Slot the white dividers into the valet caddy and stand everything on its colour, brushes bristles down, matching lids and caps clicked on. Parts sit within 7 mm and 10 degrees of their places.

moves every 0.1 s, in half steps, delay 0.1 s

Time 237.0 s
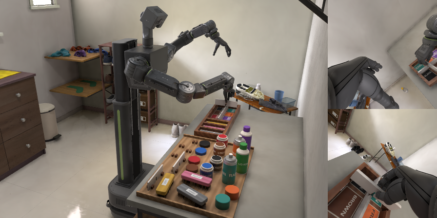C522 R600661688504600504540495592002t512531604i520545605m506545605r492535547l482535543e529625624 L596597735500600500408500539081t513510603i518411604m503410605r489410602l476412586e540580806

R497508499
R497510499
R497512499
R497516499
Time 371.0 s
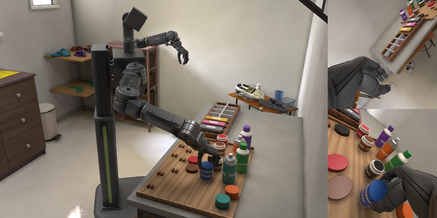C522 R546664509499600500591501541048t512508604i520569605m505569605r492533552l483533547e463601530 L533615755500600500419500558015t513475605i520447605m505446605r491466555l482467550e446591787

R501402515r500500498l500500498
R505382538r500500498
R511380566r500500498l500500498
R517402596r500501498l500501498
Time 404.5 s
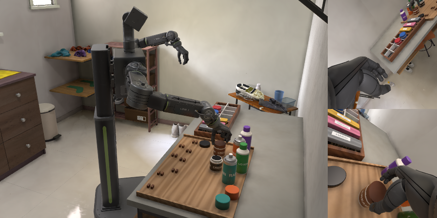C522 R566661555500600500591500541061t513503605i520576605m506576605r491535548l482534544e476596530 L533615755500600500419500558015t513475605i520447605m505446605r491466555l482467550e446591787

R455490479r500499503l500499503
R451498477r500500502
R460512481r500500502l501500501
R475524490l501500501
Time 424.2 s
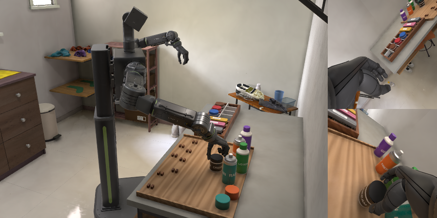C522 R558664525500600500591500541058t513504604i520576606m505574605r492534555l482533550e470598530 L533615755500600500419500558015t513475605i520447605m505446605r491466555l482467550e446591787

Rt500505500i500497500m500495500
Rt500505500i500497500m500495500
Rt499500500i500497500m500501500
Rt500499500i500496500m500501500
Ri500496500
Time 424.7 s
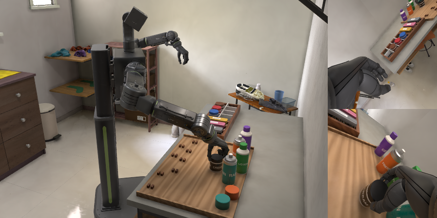C522 R558665525500600500591500541052t513507604i520571606m505572605r492534555l482533550e470598530 L533615755500600500419500558015t513475605i520447605m505446605r491466555l482467550e446591787

Ri500500499
Rt500506500i500499500m500498500
Rt500511500i500497500m500495500r500500498l500500498
Rt501514499i499495500m500494499
Ri499494500m500494499r500500497l501500498
Rt501513499i499493500m500492499l501501498
Rr500500498
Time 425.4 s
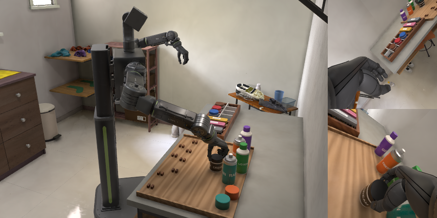C522 R558665525500600500591500541049t513509605i520570606m505571605r492534552l483533547e470598530 L533615755500600500419500558015t513475605i520447605m505446605r491466555l482467550e446591787

Rt500512499r500500498l500500498
Rr500500498l500500498
hold
Rr500500498l500500498
R498496501t500515498i500492499m500492498l500501498
R498480501t501520497i500490499m500490498r500501498
R499458507m500489498
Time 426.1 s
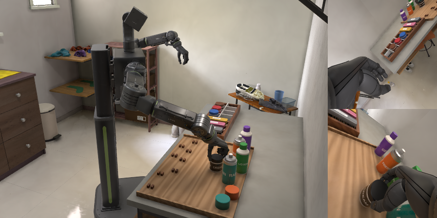C522 R558665525500600500591500541048t513509605i520569605m505570605r492534549l482534543e470598530 L533615755500600500419500558015t513475605i520447605m505446605r491466555l482467550e446591787

R504428527l500501499
R510408555r499501499e483496501
R518410589e490496502
R523426615e502498499
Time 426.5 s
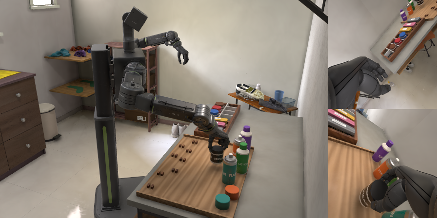C522 R559654530500600500591500541048t513509605i521569605m505570605r492535547l482535543e468597530 L533615755500600500419500558015t513475605i520447605m505446605r491466555l482467550e446591787

R527450633r500501499
R529468641
R529480646
R528484648
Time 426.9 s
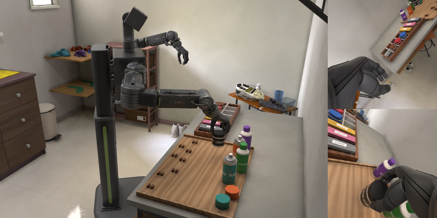C522 R564646550500600499591501541048t513509605i521569605m505570605r491536547l482535542e469597530 L533615755500600500419500558015t513475605i520447605m505446605r491466555l482467550e446591787

R528484648
R528484648
R530484647
R530486647
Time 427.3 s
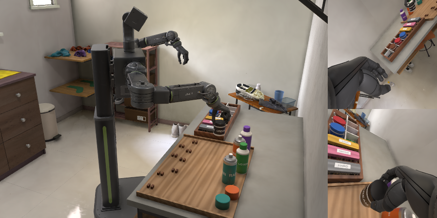C522 R569644574499600499591501541048t513509605i521569605m505570605r492536547l482535542e479596531 L533615755500600500419500558015t513475605i520447605m505446605r491466555l482467550e446591787

R530486647
R528486648501500497500e608500542 Le502500499
R528484648
R529484646
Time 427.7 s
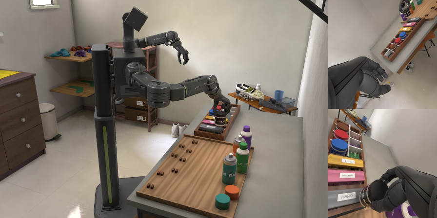C522 R574642598500600500591501541048t513509605i521569605m505570605r492536547l482535542e495598536 L533615755500600500419500558015t513475605i520447605m505446605r491466555l482467550e446591787

R529484646
R529484646
R527484646
R527486646e603496602
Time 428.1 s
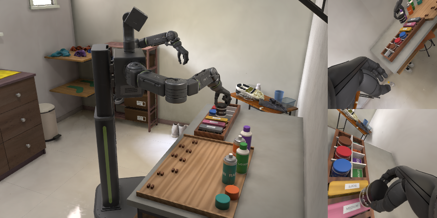C522 R579640624500600499591500541048t513509605i521569605m505570605r492536547l482535542e518597550 L533615755500600500419500558015t513475605i520447605m505446605r491466555l482467550e446591787

R527486646e596494610
R529484646e587490618
R529484646e579492624
R529486646e567492628
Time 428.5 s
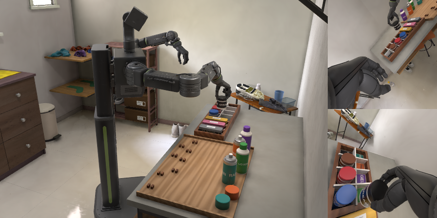C522 R584638648500600499591500541048t513509605i521569605m505570605r492536547l482535542e533596568 L533615755500600500419500558015t513475605i520447605m505446605r491466555l482467550e446591787

R529486646e559494634
R529486646e548492639 Le503502501
R529486646e536494642
R528490644t502520497i498490499m500490498e524494645
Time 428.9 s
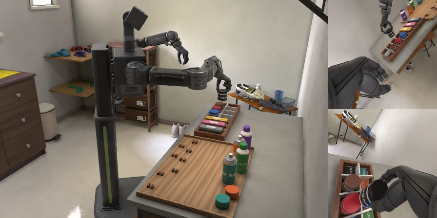C522 R589636672500600499591501541048t513509605i521569605m505570605r492536547l482535542e541594590 L533615755500600500419500558015t513475605i520447605m505446605r491466555l482467550e446591787

R528504639e514506646
R527526631e502516641
R521556605e496530619
R516578576
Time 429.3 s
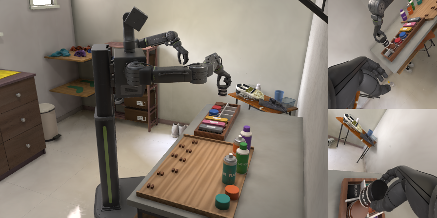C522 R593638691500600499591501541048t513509605i520570605m505570605r492536547l482535542e543595608 L533615755500600500419501558015t513475605i520447605m505446605r491466555l482467550e446592788

R510580544
R507566519
R504542503
hold
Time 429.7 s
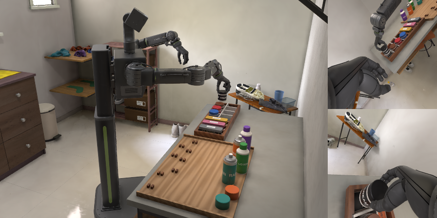C522 R595650700500600499591500541048t513509605i520570605m505570605r492536547l482535542e542601620 L533615755500600499419501558015t513475605i520447605m505446605r491466555l482467550e446592787

R498506496502502499500
hold
hold
hold
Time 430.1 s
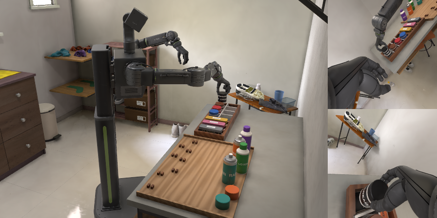C522 R595651700500600500591500541048t513509605i520570605m505570605r492536547l482535542e542603621 L533615755500600499419501558015t513475605i520447605m505446605r491466555l482467550e446592787

R497510495
R497522495501498502500
R497538495
R498544496
R498546496
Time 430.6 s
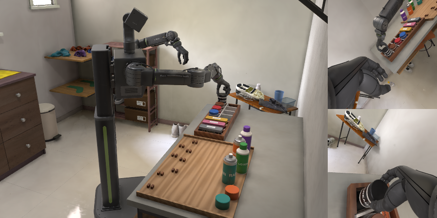C522 R595654699500600500591500541048t513509605i520570605m505570605r492536547l482535542e542604620 L533615755500600499419501558015t513475605i520447605m505446605r491466555l482467550e446592787

R496544497
R496534497500500500500
R496524497t500515498i500493499m500492499
Rt500505500i500498500m500497500
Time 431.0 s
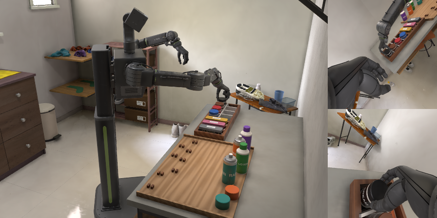C522 R595662699499600500591500541048t513509605i520570605m505570605r492536547l482535542e541608621 L533615755500600499419501558015t513475605i520447605m505446605r491466555l482467550e446592787

Rt500499500i500501500m500501500
Rt500499500m500501500
Rt500499500i500502500m500502500
Rt500498500i500502500m500502500
Rt500494500i500506500m500505500r500499501l500499501
Rt500494500m500505500
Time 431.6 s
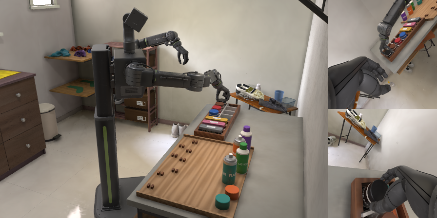C522 R595663699499600500591501541054t513506605i520573605m505573606r492536547l482535542e541609621 L533615755500600499419501558015t513475605i520447605m505446605r491466555l482467550e446592787

Rr500499505l500499503
Rr500499504
Rl501499505
R497498495r500500504
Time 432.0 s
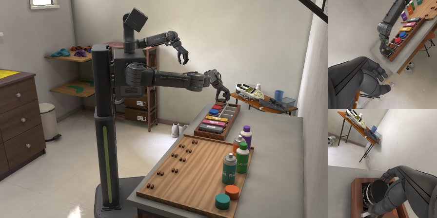C522 R595663699499600500591501541064t513501605i520577605m505577606r492534551l482534545e541609621 L533615755500600499419501558015t513475605i520447605m505446605r491466555l482467550e446592787

Rr500500504l500499503
hold
Rl500500501
hold
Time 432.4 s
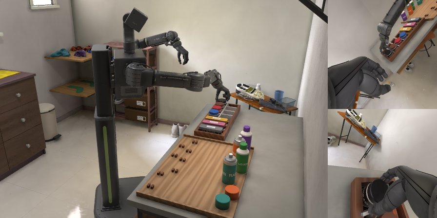C522 R595663699499600500591501541064t513500605i520577605m505577605r492534555l482533550e541609621 L533615755500600499419501558015t513475605i520447605m505446605r491466555l482467550e446592787

hold
R497480499
R498460496t500503500i500498500m500497500
R499432489t500508500i500492500m500492500
R499412474t500503500i500499500m500499500e509452472
R499404443t500507500i500497500m500497499e511446439
